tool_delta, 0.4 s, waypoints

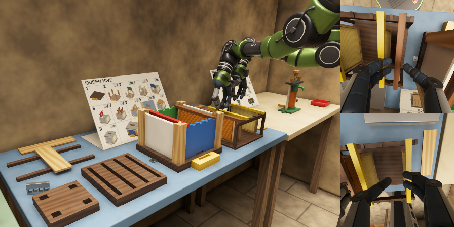R 328 273 1205, 3 100 2, 72 -4 69, 23, tips 0 -21 145, 12 20 146, -12 20 146. L 231 288 1085, 7 100 6, -73 9 -68, 24, tips 0 21 145, 12 -20 147, -12 -20 147. Base. Camera 455, 1 29 96, 100 -3 0

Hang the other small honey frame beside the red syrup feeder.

R500500500500500500499t500500500i500500500m500500500 L500502534500500500501t500500500i500499500m500499500 B500500500
